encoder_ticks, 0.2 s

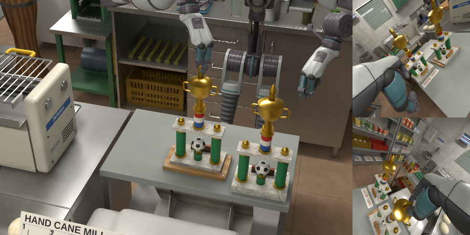R joints 104 42 -73 101 78 -76 29, 720 -82 421, 2 0 -100, 86 51 1, 5, tips 21 40 153, 24 74 155, 9 56 79. L joints 81 72 -63 127 70 -70 35, 574 271 285, 0 0 -100, -94 34 0, 28, tips 24 -24 134, 25 -92 135, 9 -54 93. Torso joints 553. Base. Camera 2156 236 1273, -78 -22 -58, -27 96 0
3229,2525,1217,3199,2931,1189,2379,5,21,40,153,24,74,155,9,56,79,2972,2870,1337,3494,2847,1251,2451,28,24,-24,134,25,-92,135,9,-54,93,553,0,0,2048

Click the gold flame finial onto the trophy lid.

3221,2526,1213,3203,2925,1193,2380,0,24,64,145,28,50,145,9,56,79,2977,2867,1340,3491,2849,1248,2449,28,24,-24,134,24,-92,135,9,-54,92,551,0,0,2048
